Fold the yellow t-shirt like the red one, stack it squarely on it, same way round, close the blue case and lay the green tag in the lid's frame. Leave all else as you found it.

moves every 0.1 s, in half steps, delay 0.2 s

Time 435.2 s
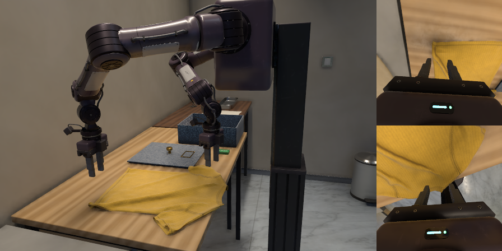C516 R519612514500600499561500579050e494519582 L415605483500600500531500595040e452498430

R512480587500518500500 L512466522
R512482587500518500500e565470602 L512468522
R512482587502516501500e576470601 L511468523
R514484588501516498500e589460594 L512468522
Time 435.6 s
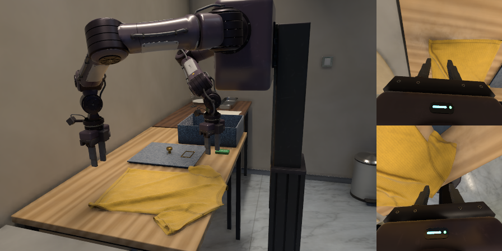C516 R521607533500600499572501570050e504513603 L416597487500600500531500595040e452495430

R513486585501516498500e605464589 L510470521
R510486581500514500500e628474580 L509472518
R510486577500514500500e628472565 L509474518
R512488573500512500500e623470544 L509474518e494484521
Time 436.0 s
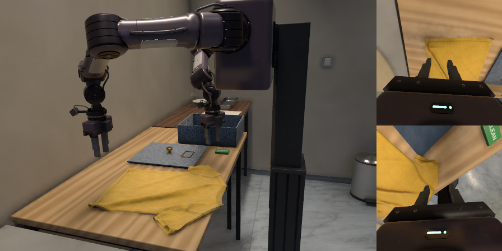C516 R523604552500600499580500560050e528506623 L418591492500600500531500595040e451492432

R510490564502510501500e608476530 L509478513e499480520
R508494538502506501500 L505488507
R502498510
hold
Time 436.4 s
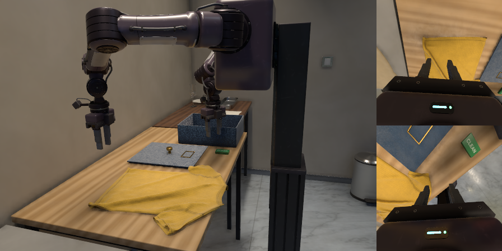C516 R525602567500600499585500553050e550500630 L420586496500600500531500595040e451489434

L500500496
hold
hold
L505498498
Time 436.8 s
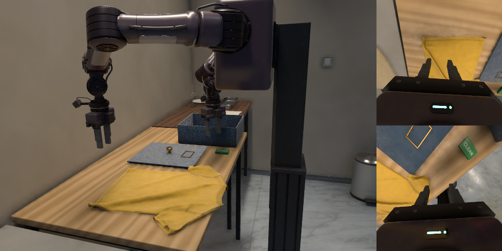C516 R524602567500600500585500553050e550500630 L419586496500600500531500595040e451489434

L504498497
hold
hold
B501501495
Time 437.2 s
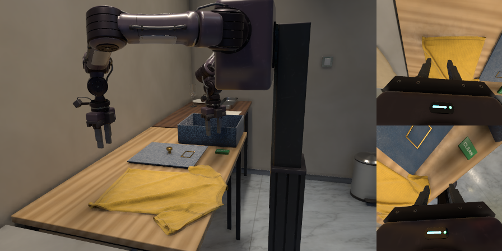C516 R525602567500600500585500553050e550500630 L420586496500600500531500595040e451489434

B504505481
B507510463
B509513451
B510513450
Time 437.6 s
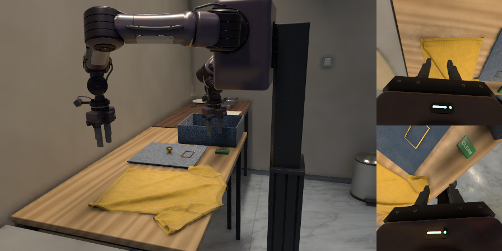C516 R527602567500600500588500548050e555500629 L418586502500600500536500593040e445489439

R501498498 B508510460
B504506478
L505496498500500500500
hold
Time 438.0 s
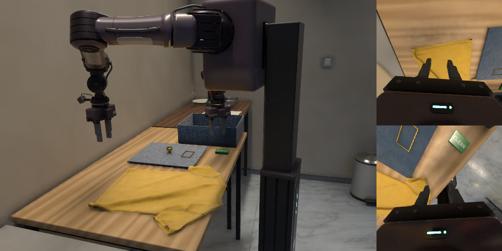C516 R530602568500600500593500538050e567500625 L414586515500600500547500588040e434489450

hold
hold
hold
hold
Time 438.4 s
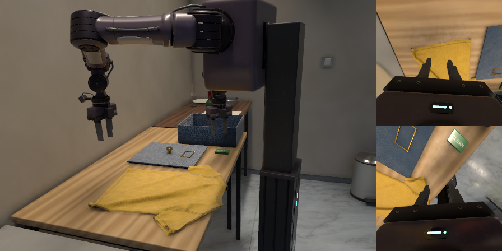C516 R531602567500600500593500538050e567500625 L415585515500600500547500588040e435489449

hold
hold
hold
hold
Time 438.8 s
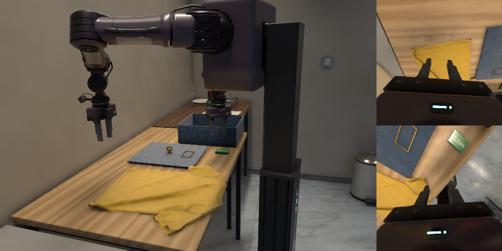C516 R530602567500600500593500538050e566500625 L415586515500600500547500588040e435489450

R501504498 L501504498
R501518498e496518500 L501520498e499520506
R501534498e497536501 L501536498e500538504
R501542498e498544499 L502542496e500546504
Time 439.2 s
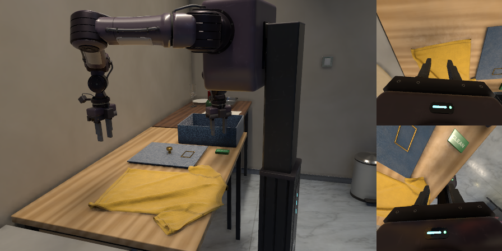C516 R531604567500600500593500538050e566502625 L415588515500600500547500588040e434491450

R500540500e498538499 L503538499e500540504
R501532498e497532501 L503530499e500534504
R501516498e499522502 L501514498e500522504
hold
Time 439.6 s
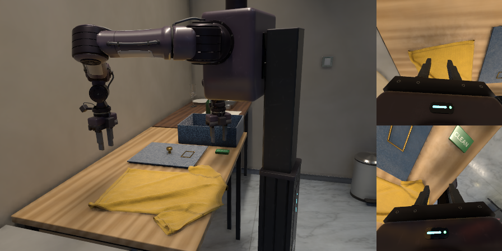C516 R530612567500600500593500538050e566511625 L415597515500600500547500588040e434499450

hold
L504500497
hold
R501500498500500500496 L503500499500500500505
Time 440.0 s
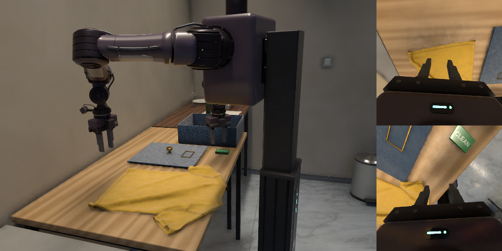C516 R530613567500600500593500538050e566512625 L415597515500600500547500588040e434500450

R498500495500494500500 L506502510500498500500
R493500492500486500500 L514504525500496500500
R488500489499482502500 L520506535499494502500
R486500488499480502500 L523508539497494501500
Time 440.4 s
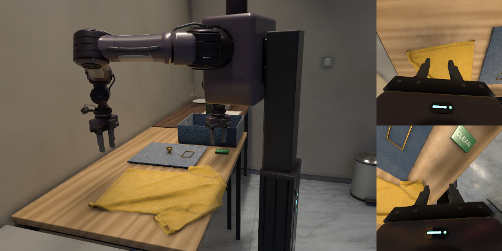C516 R530613567500600500591500542049e564512625 L416598518500600500546500589045e434501452

R487502487499476502500 L522510540497492501500
R485502486499474502500 L524514541499492502500
R483502485499474502500 L524518541499492502500
R483504485499474502500 L523520543499490502500
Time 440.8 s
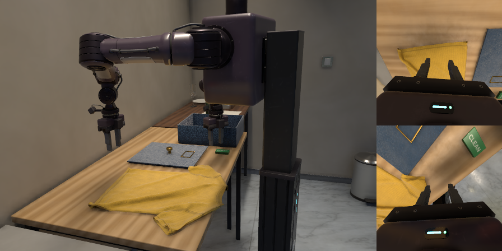C516 R526613564499600498582502558046e559513625 L421600527500600498541502591045e435503462

R483506485499472502500 L523522543497490501500
R485506486497470501500 L522526540497490501500
R485506486497468501500e471498496 L521528538499490502500
R483508485498468504500 L519530534499490502500
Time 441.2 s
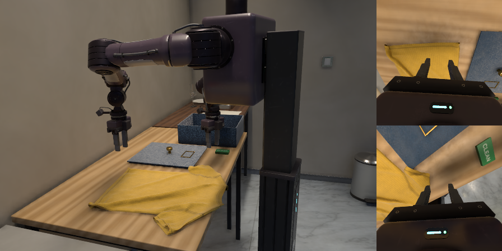C516 R522615561499600497567503574046e553514624 L426606537499600496534504594045e438508473

R484510483498470504500 L517532529499490502500
R488512485499470502500 L516534526499490502500
R488514487499468502500 L512534522499492502500
R489514486499468502500 L508536520499494502500
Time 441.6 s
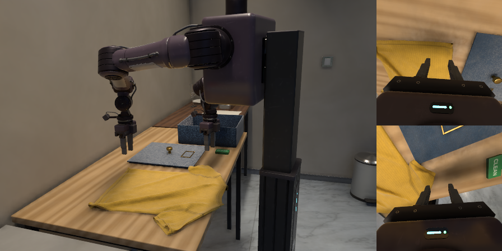C516 R519617558498600495548505588046e547515623 L429613545499600494526506596045e442513482

R489514486499470502500 L508538515
R488514487499472502500 L507540513
R492522489499482502500 L505542512500500500500
R492532489 L506542510
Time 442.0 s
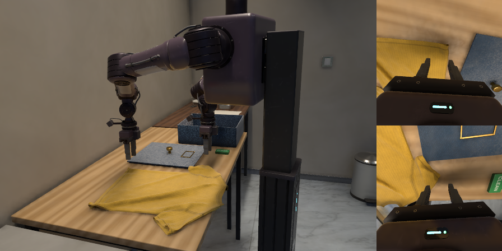C516 R516621556498600494526506596046e542517622 L431622549498600494523507597045e446519489

R494542490e479520489 L505542507
R496548491 L504542504
R496550494 L502538501
R496546494 L502532501
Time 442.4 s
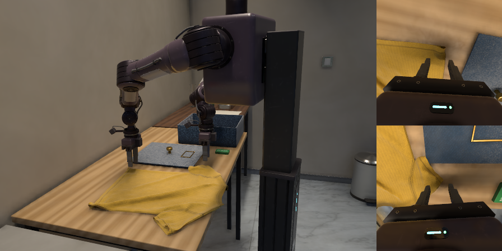C516 R514630554498600494523507597046e538522620 L432632551499600493524507597045e452525494

R498528495 L503520499
R500510496
hold
hold
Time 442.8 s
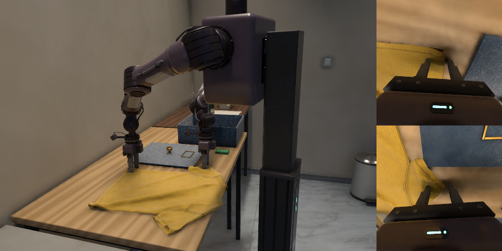C516 R514637554498600493523507597046e537526618 L432637552498600493524507597045e455529497

L500498496
hold
hold
R499498497
hold
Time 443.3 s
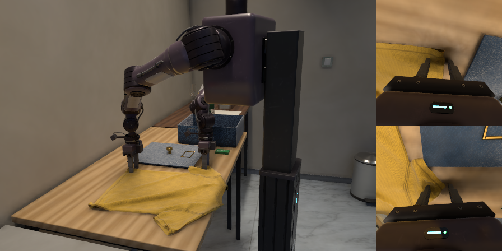C516 R514637554498600493523507597046e537526618 L431637552498600493524507597045e455529497

R500498496
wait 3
R501500498 L502500496
R501502498 L502502496
R501504498 L503504495
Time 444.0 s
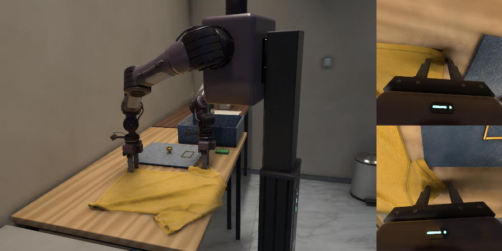C516 R514637553498600493523507597046e537526618 L431637552498600493524507597045e455529497

R501504498 L503506495
R499504497 L503506495
L503504495
hold
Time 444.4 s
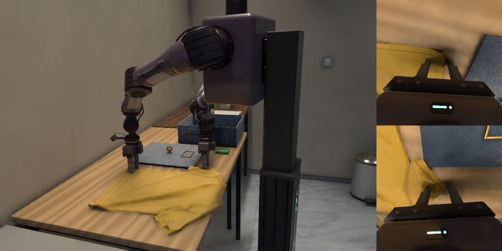C516 R514638554498600493523507597046e537526617 L431638552498600493524507597045e456530497

R501500498
hold
hold
R501500498500500500491 L503504495499500502491
hold
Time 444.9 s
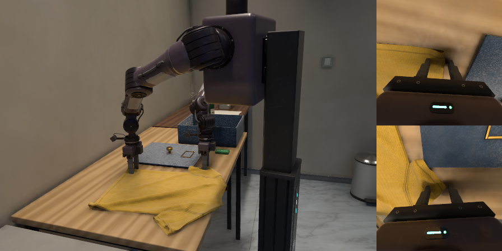C516 R513638553498600493523507597046e537526617 L431638552498600494524506597045e456530497

hold
R499500497500500500491 L503502495
R499500497500500500491
R499500497500500500491 L502502492498500499491
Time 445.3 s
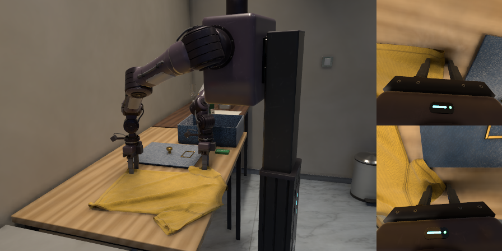C516 R514638553498600493523507597033e537526617 L432638552498600494524506597036e456530497

R502502496500500500491
R502502496500500500491 L502502492500500500491
R501502498500500500492
R500502500501500498494 L503502495500500500491
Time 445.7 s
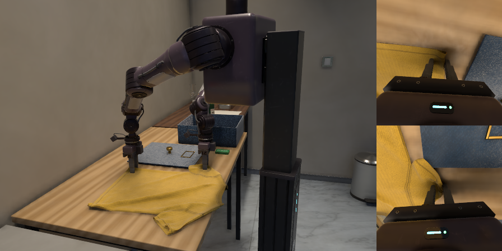C516 R513638553498600493523507597015e537527617 L431638552498600494524507597019e456530497

R502502501501500498495
L504504497500500500495
R500504500502500501497
L504504497500500500497
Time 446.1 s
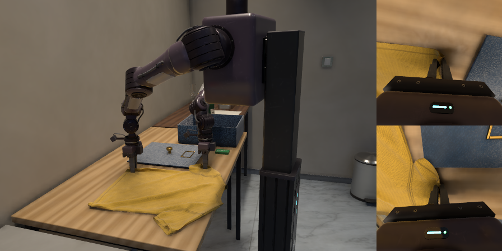C516 R513638553498600493523507597005e536526617 L431638552498600493524507597004e456530497

L504502497
R502502501
hold
hold
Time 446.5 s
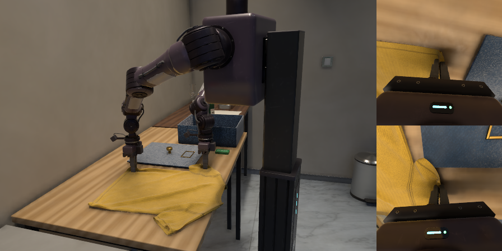C516 R513638553498600493523507597004e536527617 L431638552498600493524507597003e457530498

R501504498
hold
hold
R500502500
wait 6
R501496498 L503500495503500499500
R501488498 L503498495
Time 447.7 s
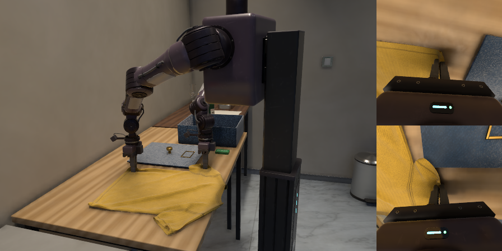C516 R513638553498600493523507597004e536527617 L431638552498600493524507597003e456530498

R500482496503500499500 L501494494505500498500
R498480495 L503492495505500498500
R498478490503500499500 L501490494505500498500
R500478491504500500500 L500488496505500498500
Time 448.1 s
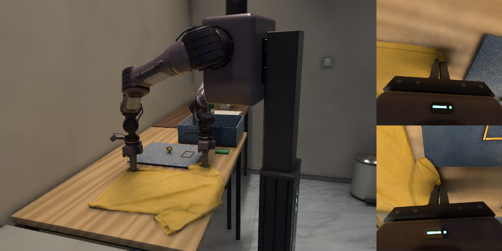C516 R513635553498600494523506597004e536525617 L431637551499600496524504597003e453529494

R500478491 L500488496505498498500
R497478487504500497500 L503490495505500498500
R496478487504500497500 L501490494508500497500
R496478485 L499490493508500497500
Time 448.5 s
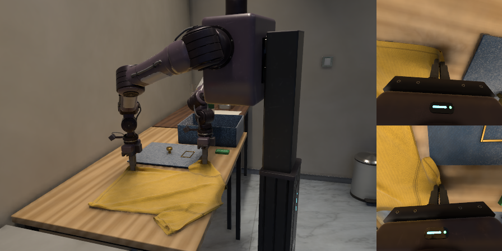C516 R513630551499600497523504597004e533525616 L431635551500600500524500597003e449527490

R498476481503500499500 L500490491508500497500
R497476479505500498500 L500488491507500499500
R495476475 L498488490505500498500
R494476472504500500500 L499488488506500496500
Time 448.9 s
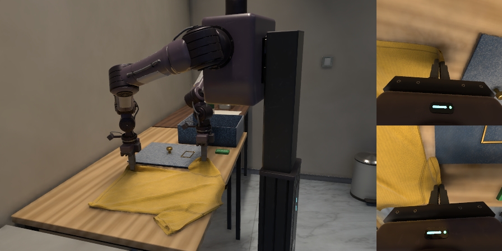C516 R512625548500600499523501597004e527524614 L431633550501600505523494597002e445526483

R493478470505500498500 L501490489508500497500
R492480467 L499490488508500497500
R493482465503500499500e456496467 L498492486508500497500
R493484465504500500500e448488460 L498492486508500497500
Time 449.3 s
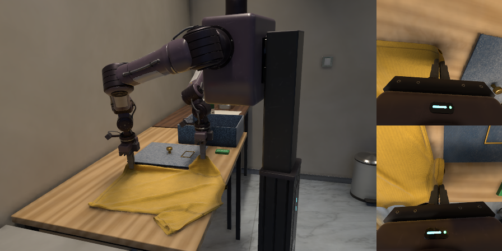C516 R510620541501600502523498597004e519525608 L431631548504599510523489597002e442525477

R492484462505500498500e443482453 L498492486508500497500
R489486459e445476450 L498490486508500497500
R490488457504500497500e450482448 L498492486508500497500
R491490460505500498500e462498452 L498494486508500497500
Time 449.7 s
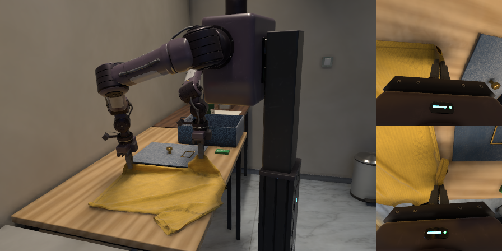C516 R508617533501600504523496597004e507521598 L430630545505599516523483596002e440524470

R491494460e472508454 L500496487508500497500
R492498458503500499500 L500496487508500497500
R492500458504500500500 L498498486508500497500
R489502459504500500500 L498500486508500497500
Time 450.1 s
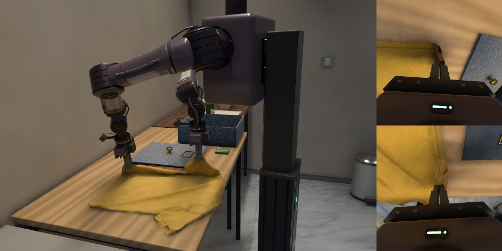C516 R505616524503600507523493597004e499522587 L429629542507597522523477595002e438524463

R489506459503500499500 L500500487508500497500
R491506460503500499500 L500500487508500497500
R494506463504500500500 L499500488508500497500
R494508468504500500500 L499500488508500497500
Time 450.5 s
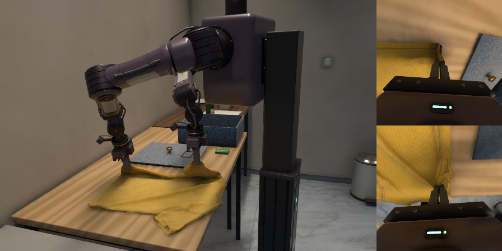C516 R503617515503599510523490597004e495524576 L428629539509596528522471593002e438524457

R493512470503500499500 L498502490508500497500
R493514470503500499500 L500504491508500497500
R495516470503500499500 L502504492507500499500
R496518473504500500500 L500504491507500499500
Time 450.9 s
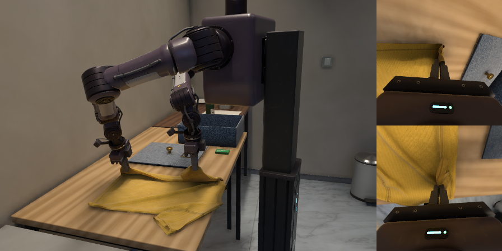C516 R501619508504599513523487596004e493527566 L428630536511594534521465591002e438525452

R496520478 L499506493508500497500
R497520480503500499500 L499506493508500497500
R498520486503500499500 L501506494505500498500
R499518488503500499500 L502506496505500498500
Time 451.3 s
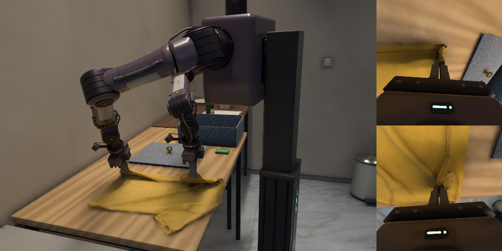C516 R499624502505599515523484596004e492529559 L427631535513591539521459589002e438527448

R501512494 L502506496507500499500
L501504498505500498500
R502500501 L503502499503500499500
hold
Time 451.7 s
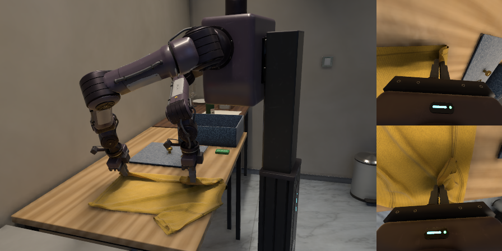C516 R499627500505599516523483596004e493531556 L427633534514589542520455587002e439528446

hold
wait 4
R505500503 L504500502
hold
hold
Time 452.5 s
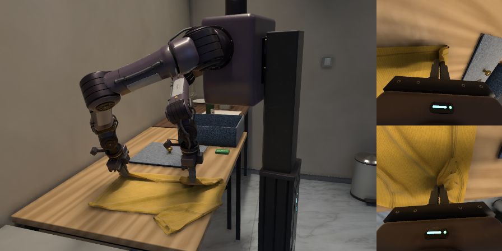C516 R499627500505599516523483596004e493531556 L427633534514589543520455587002e439528445

L502498501
hold
R502498496499500502500
R500500491492500503500
R496500487487500504500
R494500486484500505500
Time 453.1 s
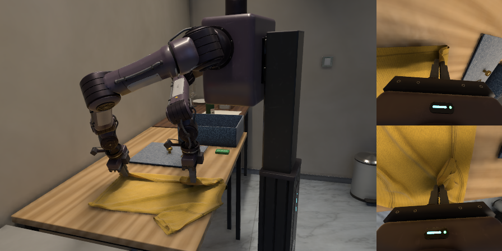C516 R499627500505599515523484596004e493531557 L427633534514589543520455587002e439528446

R495500484481500506500
R495500484480500508500
R496502485481500506500
R497504487484500505500
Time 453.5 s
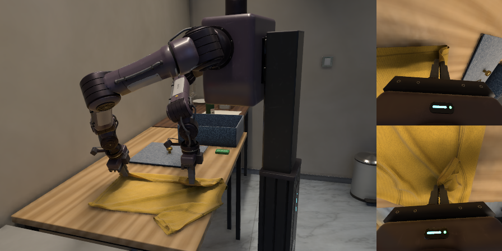C516 R497627496501600502523498597004e494531564 L427633534514589543520455587002e439528446

R499508493489500504500
R500512496
R499516497
R500518496
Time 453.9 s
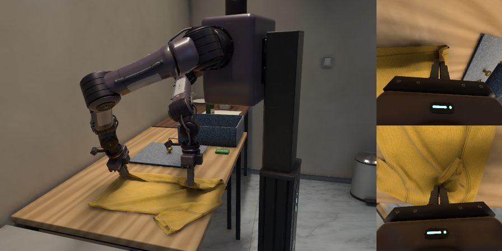C516 R496629494498600493523508597004e495533568 L427633534514589543520455587002e439528446

R501518498
R500516500
R502512501
R502506501
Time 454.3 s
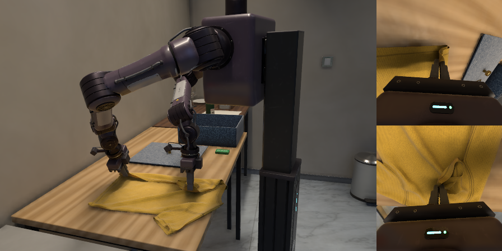C516 R496633493498600493523508597004e496534566 L427633534514589543520455587002e439528446

hold
hold
R503498499499500502513 L503498499500500500513
R502498496 L502498496
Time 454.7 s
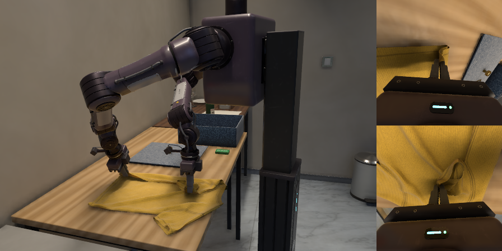C516 R496634493498600493523508597004e496535566 L427633534514589543520455587002e439528446

R502500496 L500498496
R500500496 L500498496
R500498496 L500498496
R500498496 L502498496
